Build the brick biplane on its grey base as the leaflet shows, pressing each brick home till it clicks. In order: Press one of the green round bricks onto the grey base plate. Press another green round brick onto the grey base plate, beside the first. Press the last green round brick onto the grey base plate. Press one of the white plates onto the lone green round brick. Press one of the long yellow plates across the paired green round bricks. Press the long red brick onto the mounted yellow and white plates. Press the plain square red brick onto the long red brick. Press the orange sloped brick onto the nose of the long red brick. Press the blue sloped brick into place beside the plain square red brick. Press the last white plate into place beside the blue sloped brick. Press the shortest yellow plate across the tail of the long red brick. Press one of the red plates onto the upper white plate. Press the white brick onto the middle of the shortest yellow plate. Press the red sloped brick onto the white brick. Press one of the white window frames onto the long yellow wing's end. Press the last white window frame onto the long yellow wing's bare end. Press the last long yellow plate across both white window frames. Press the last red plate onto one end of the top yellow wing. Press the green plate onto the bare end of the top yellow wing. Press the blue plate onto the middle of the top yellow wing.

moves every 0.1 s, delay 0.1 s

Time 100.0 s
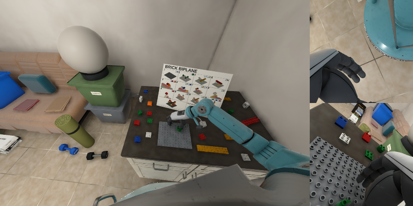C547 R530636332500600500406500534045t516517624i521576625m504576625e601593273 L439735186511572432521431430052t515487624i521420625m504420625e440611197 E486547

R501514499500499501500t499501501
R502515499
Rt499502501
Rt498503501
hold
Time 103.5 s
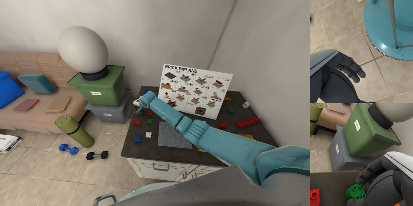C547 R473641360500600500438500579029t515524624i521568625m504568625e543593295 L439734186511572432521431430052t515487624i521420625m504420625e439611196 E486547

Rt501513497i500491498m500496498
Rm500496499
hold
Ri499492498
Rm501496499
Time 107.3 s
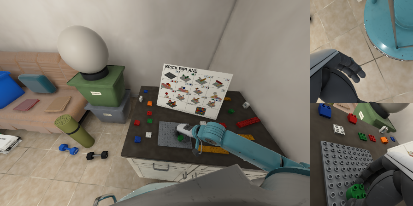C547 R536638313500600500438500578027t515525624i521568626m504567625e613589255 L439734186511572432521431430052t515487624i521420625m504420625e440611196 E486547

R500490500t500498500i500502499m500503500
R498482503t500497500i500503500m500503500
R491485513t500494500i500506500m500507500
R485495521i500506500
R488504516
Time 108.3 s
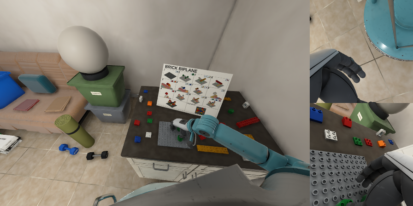C547 R531636319500600500438500578044t515517624i521576625m504576625e608592261 L439734186511572432521431430052t515487624i521420625m504420625e440611196 E486547

R501511499
R501514499
Rt501501501
Rt502501501
hold
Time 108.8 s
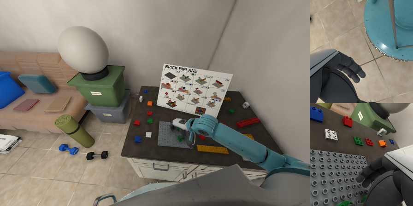C547 R531636320501600499438501578045t514516624i521576625m504576625e607593262 L439735186511573432521431430052t515487624i521420625m504420625e440611197 E486547

R502514498501500501500t502502501
Rt502502501
R502513499t503498501i500504500m500504500
R501506500t503497501i500505500
R500499500500500500500t503496501
R499492500
R502485499501501501500t501497500
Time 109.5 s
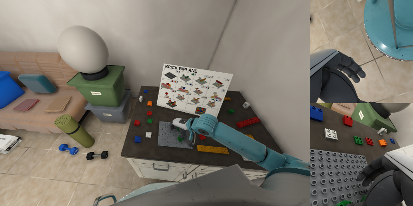C547 R531636319501600498437503578051t517514625i521580625m504580625e607592263 L439734185511572432521431430052t515487624i521420625m504420625e440611196 E486547

R516481497501506501500t499499499
R531482495501512500500t498500499
R545489494501515500500
R552497494500516500500
R555500496500517500500
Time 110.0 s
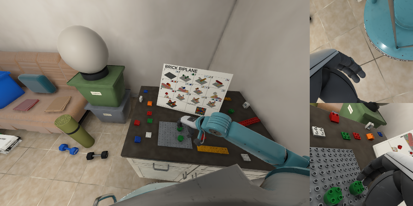C547 R546628317500600499452501588052t515513624i521580625m504580625e620581254 L439734185511572432521431430052t515487624i521420625m504420625e440611196 E486547

R555500499500517500500
R556501503500517500500
R556501506500517499500
R555501509500517499500
R555501513500517499500
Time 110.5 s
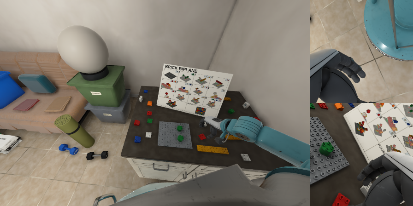C547 R572628318499600499478501597052t515513624i521580625m504580625e627569241 L439734186511572432521431430052t515487624i521420625m504420625e439611196 E486547

R553500517500517499500
R552500521500517499500
R550501525500517499500
R548500528500517499500
R545500532501517499500
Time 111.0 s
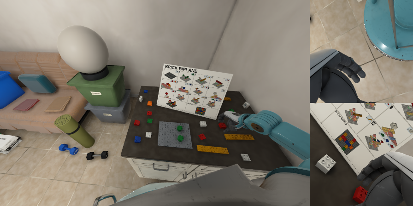C547 R602628329500600499512501599052t515513624i521580625m504580625e627569240 L439734186511572432521431430052t515487624i521420625m504420625e440611196 E486547

R543500534501517500500e502498528
R541501537500517500500
R538500540500517499500
R535500542500517499500
R533500541501517499500
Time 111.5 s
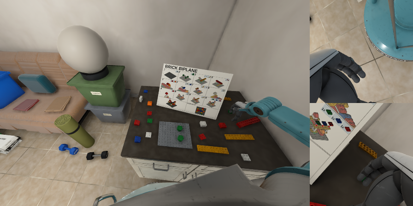C547 R624628349499600499542501591052t515513624i521580625m504580625e626567258 L439734186511572432521431430052t515487624i521420625m504420625e440611195 E486547

R529507537501515499500
R522515531501513499500
R511514520500508499500
hold
hold
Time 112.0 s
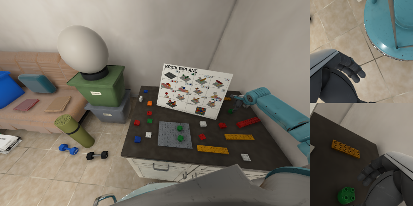C547 R635633364500600499561501579052t515513624i521580625m504580625e619573272 L439734185511572432521431430052t515487624i521420625m504420625e440611195 E486547

R499501499501500500500
hold
hold
R500508502500497500500t500503500i500498500m500498500
R501515503500494500500t500508500i500492500m500492500
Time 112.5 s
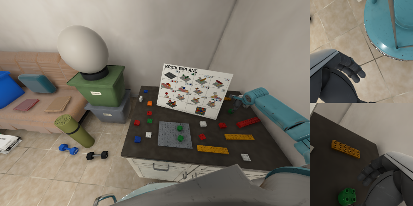C547 R635633364500600500561500580052t515513624i521580625m504580625e619574272 L439734185511572432521431430052t515487624i521420625m504420625e440611195 E486547

R500519502500495500500t500512500i500488500m500488500
R500517501t500511500i500488500m500488500
R500510500t500510500i500489500m500490500
Rt500508500i500496500m500495500
Rt500499500i500501500m500499500
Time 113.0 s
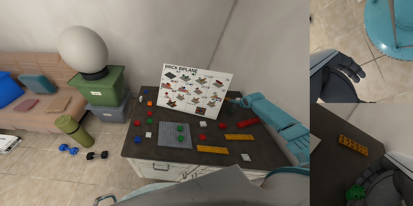C547 R635640365500600500556500583027t515525625i521567625m504567626e617576273 L439734186511572432521431430052t515487624i521420625m504420625e440611195 E486547

Rt500503499i500498499m500499499
Rt501508497i499494498m500497498
R500501500t501512497i499492498m500496498
hold
Rt500510498m500495499
R500498500t500508498i500495499m500496499
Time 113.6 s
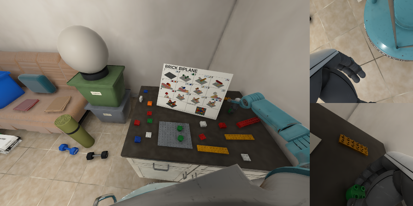C547 R635641365500600500556500583025t515526624i521566625m504566625e617577273 L439734186511572432521431430052t515487624i521420625m504420625e440611195 E486547

R499488498500497500500
R496477495500494500500
R486474483500489500500
R475480471500486500500
R466489465500484500500
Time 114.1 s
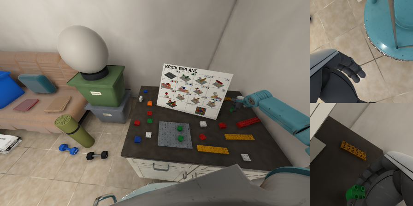C547 R630631358501600500544499590026t515526624i521566625m504566625e625568264 L439734185511572432521431430052t515487624i521420625m504420625e440611195 E486547

R461496464499483501500t500510498i500494499
R459500465499483501500t500511498i500493499m500495499
R459500466500484501500t500512497i500493498
R458500467500484500500t501513497i499492498
R457500469500483500500m501494498
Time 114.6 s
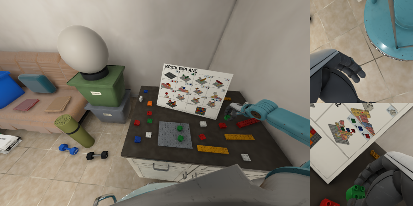C547 R611630342500600500519499598025t515526624i521565625m504566625e629564251 L439734186511572432521431430052t515487624i521420625m504420625e440611195 E486547

R456500472499483501500
R455500475499484501500
R453501477499484501500
R451501479500484500500t501511498i500494499m500495499e501498502
R450500482500484500500t501512497i500493498m500495498e501498509
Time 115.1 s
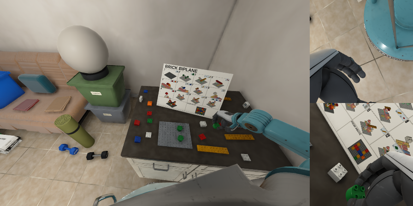C547 R584630327501600500486500599025t515526624i521565625m504566626e628566244 L439734185511572432521431430052t515487624i521420625m504420625e440611196 E486547

R450500484500483501500t501511497i500494498
R449500487499483501500t501512497i500493498
R449500490500484500500t501513497
R448500493500484500500
R448500495500484501500i499493498
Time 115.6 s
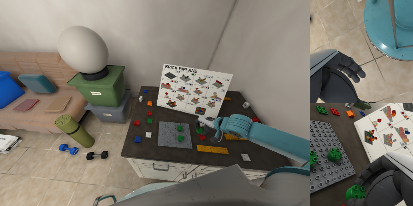C547 R560631320501600500460500592025t515526624i521565625m504566625e627568252 L439734186511572432521431430052t515487624i521420625m504420625e439611196 E486547

R447500498499484501500
R447500500499483501500
R447499502500483501500t500511497
R447499504500484501500t501512497
R448501507500484500500t500508499i500495499m500496499
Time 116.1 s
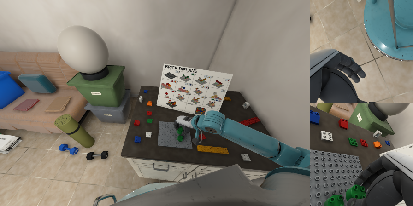C547 R532630320500600500434500575025t515526624i521565625m504566625e614585265 L439734186511572432521431430052t515487624i521420625m504420625e439611196 E486547

R451504508500484500500
R463513507500487501500t500509498
R478520504500490501500t501511497i500494498
R491515502t501513497i500493498m501495498
R498506501
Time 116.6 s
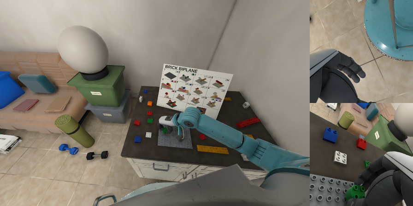C547 R513637323500600500418500558025t515526624i521565625m504566626e596595276 L439734186511572432521431430052t515487624i521420625m504420625e439611196 E486547

R500501500500500500500t500509498i499495499m500496498
hold
R500500500m500496499
R500502500
R499503500
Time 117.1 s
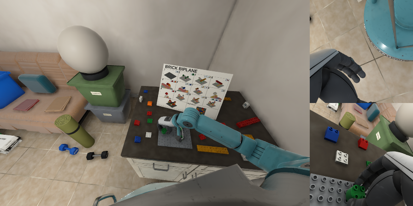C547 R513637323500600500418500558026t515526624i521566625m504566626e596595276 L439734186511572432521431430052t515487624i521420625m504420625e439611196 E486547

R499505499
R500505499
R500504500
hold
Rt501511498i500493498m500495498
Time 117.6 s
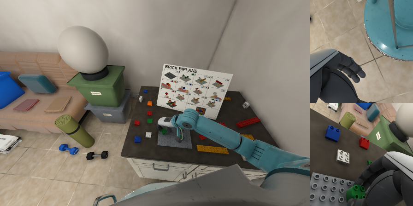C547 R512638323500600500418500558026t515525624i521565625m504566625e596596276 L439734186511572432521431430052t515487624i521420625m504420625e439611197 E486547

Rt501512497
Rt501510498i500494499m500496499
R500501500500500500500t500503500i500499500m500499500
R500500500t500499500i500501500m500501500
Rt500499500i500502500m500502500
R500499500t500498500i500502500m500502500
R500491500t500498500i500503500m500503500
R499483501t500495500i500507500m500507500
R490486509t500494500i500508500m500508500
R482495517t500496500
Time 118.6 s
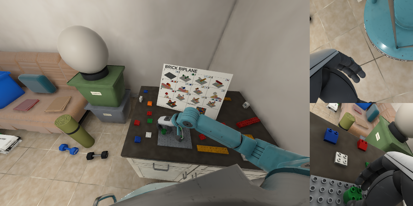C547 R512634323500600500418500558036t515521624i521571625m504571625e595595278 L439734186511572432521431430052t515487624i521420625m504420625e439611196 E486547

R485503513
R494508505
R499509501i500501500
R500508500
R501510500
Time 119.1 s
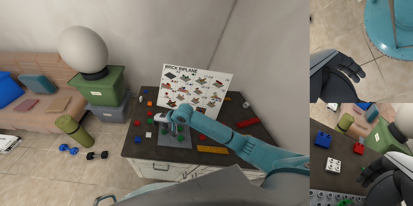C547 R507636328500600500418500558044t515517624i521576625m504576626e590597281 L439734186511572432521431430052t515487624i521420625m504420625e439611197 E486547

R501511500t500501500
R501512499
R501514499
R502515499t501503500
hold
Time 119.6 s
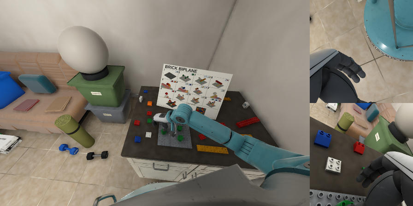C547 R506637329500600500418500558046t514515624i521576625m504576626e589597281 L439735186511573432521431430052t515487624i521420625m504420625e439611197 E486547

Rt501504501
Rt501504501
R502513498t501501501i500504500m500504500
R501507499t501500501
R500499500500500501500t501499501
R500492500t501498501
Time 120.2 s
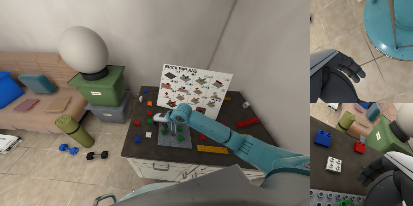C547 R507636328502600498418502557049t515516625i521580625m504580626e589597281 L439734186511572432521431430052t515487624i521420625m504420625e440611196 E486547

R500486500501500501500
R501489499t500498500
R500496500t500499499
hold
hold
hold
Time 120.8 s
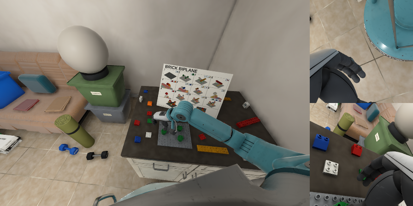C547 R507632328501600499418501558052t516513624i521580625m504580626e589596282 L439734186511572432521431430052t515487624i521420625m504420625e439611196 E486547

Rt499497501i499504501m500496498
Rt499490501i497512501m501479488
Rt500481500i496518500m502466468
Rt500478498i495519498m502469459
Ri496515497m502483465
Rt500491498i498508498
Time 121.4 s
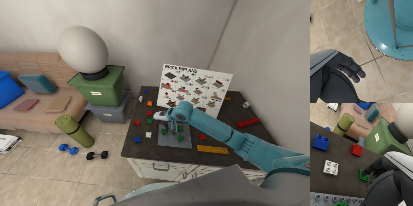C547 R507633328501600499418501558068t515491624i516603625m506544585e589596282 L439734186511572432521431430052t515487624i521420625m504420625e439611196 E486547

Rm500498492
Rm500500495
R500499500500501500500t500507501i500498501m500501496
R497496498500507500500t500513502i500492502
R493493496500513500500t500515500i500489501
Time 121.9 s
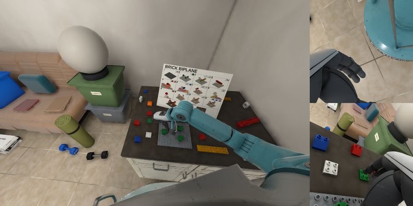C547 R506632328501600499420501561064t515494624i515603625m506543575e589597281 L439734186511572432521431430052t515487624i521420625m504420625e439611196 E486547

R490494495500517500500t500513495i500488501
R488497495501518500500t500511490i500488494
R487499494501518500500t501512484i500488488
R487500493500518500500t501509487i501488483
R487500493500518500500t500505492i501491487
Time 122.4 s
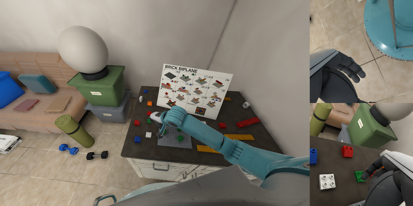C547 R501630325500600500441500581036t516513613i516583618m506544574e581602278 L439734186511572432521431430052t515487624i521420625m504420625e439611196 E486547

R487501493500518500500t500503496i500497493
R488502494500518500500t499501500i499500500
R488504494500518500500t501509498i501493498m500500498
R489506494501518500500t500502499i500498499m500500499
R490508494501518500500t501507498i501493497m500500498
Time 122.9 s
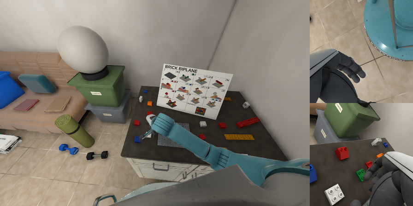C547 R494631322499600499471500596024t516520607i516574608m506544574e567608273 L439734186511572432521431430052t515487624i521420625m504420625e439611196 E486547

R492510496500518500500t500496500i500503501m500500501
R493512497500518499500
R495514497500517499500
R497514498500515500500
R499510500500510500500
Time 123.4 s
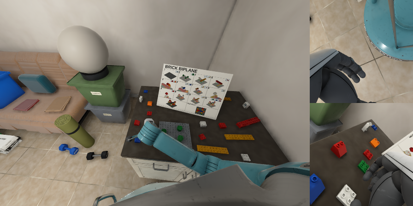C547 R491637320500600500503500600027t516518607i517576608m506544574e555610267 L439734186511572432521431430052t515487624i521420625m504420625e440611196 E486547

R500504500
hold
hold
hold
R500511501
R500522501501500500500
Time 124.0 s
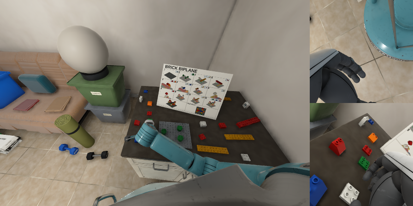C547 R491639320500600500509500600028t516517607i517576608m506544574e553611265 L439734186511572432521431430052t515487624i521420625m504420625e439611196 E486547

R500523500
R500516500
R500508500
hold
Ri499501500
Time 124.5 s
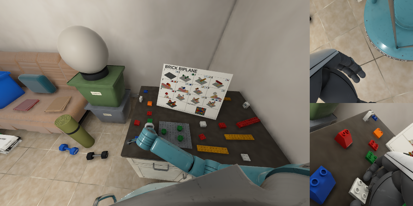C547 R491647320500600501509499600027t516518606i516576607m506544574e554611263 L439734186511572432521431430052t515487624i521420625m504420625e439611196 E486547

hold
Rt500503500i500497500
Rt501508500i501492500
Rt501512500i501488500
hold
Rt501507500i500496500
Rt500497499i500498499m500500499
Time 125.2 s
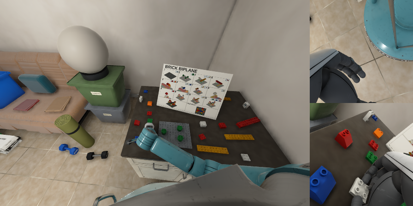C547 R490647320500600501509499600016t517525607i517568608m506544574e554611263 L439735186511572432521431430052t515487624i521420625m504420625e439611197 E486547

Rt500501498i501494497m500500497
Rt500504497i501491496
R501500499m500500497
R501491499t501509498i502489497m500500497e502499505
R503481501m500500497
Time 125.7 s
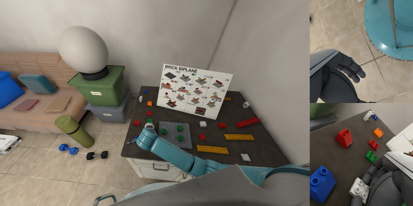C547 R491647320500600500509500600016t517525606i517567607m506544571e554611263 L439734186511572432521431430052t515487624i521420625m504420625e439611196 E486547

R512472503i502489496m500500497
R524470504t500509496m500500497
R538479506
R546491507m500500497
R541503506
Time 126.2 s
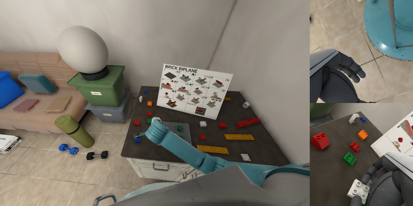C547 R506635322500600501509499600016t517524607i518566608m506544566e565611265 L439734186511572432521431430052t515487624i521420625m504420625e439611196 E486547

R530510504499501500500
R516509502m500501498
R505504501
hold
hold
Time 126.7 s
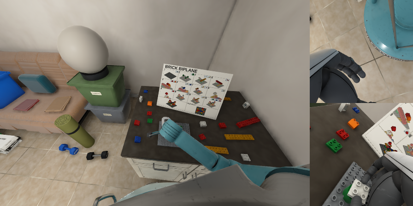C547 R514638324500600500510500600016t517524607i518566608m506545563e572610263 L439734186511572432521431430052t515487624i521420625m504420625e440611196 E486547

hold
R500499500500500501500
R501499501499501506500e507499499
R501500501498501511500
R501501501498502513500
R501501501498502513500
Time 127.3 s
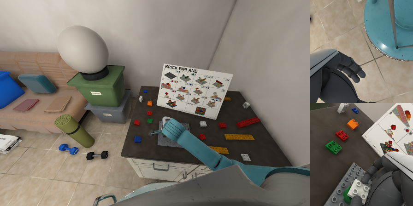C547 R513638324489599498511503599016t517524607i518566608m506545563e576610261 L439734186511572432521431430052t515487624i521420625m504420625e440611196 E486547

R501500501499501508500
hold
R500500500500500501500
hold
hold
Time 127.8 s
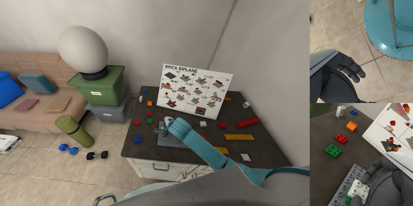C547 R513638324480598497512506599016t517524607i518566608m506545563e578610259 L439734185511572432521431430052t515487624i521420625m504420625e440611196 E486547

R500505500
R500509499
R500507499
hold
hold
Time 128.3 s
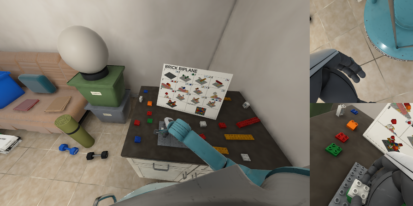C547 R513639324479598497512505599016t517525607i518566608m506545563e578610258 L439734186511572432521431430052t515487624i521420625m504420625e439611196 E486547

R500502500t500507498i501492497
R500500500t500502499i500497499
Rt500499500i500501500
R500500500t500498500
R500496500t500497500i500502500
R500492502499500500500t500497500i500503500
R501496514492500501500t499495500i499507500m500499502
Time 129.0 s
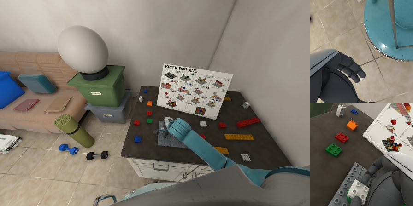C547 R513638324479598496512506599020t517522607i517568608m506545563e577610259 L439734186511572432521431430052t515487624i521420625m504420625e439611196 E486547

R501502524486500502500t499495500i499508500m500499506
R501506519489500502500t499497499m500498507
R501507508i499503499m500499507
R500507500t499500499m500500505
R500507499m500501504
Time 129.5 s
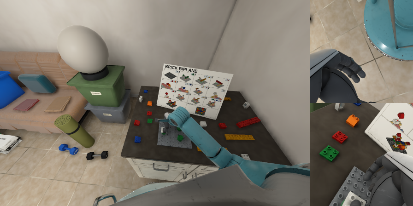C547 R514640331477596483511520597027t516518606i516576608m506543572e574609267 L439734186511572432521431430052t515487624i521420625m504420625e439611196 E486547

R499510499t500499500
R500512499
R500512498500500499500
R500514498
R499515498t500499501
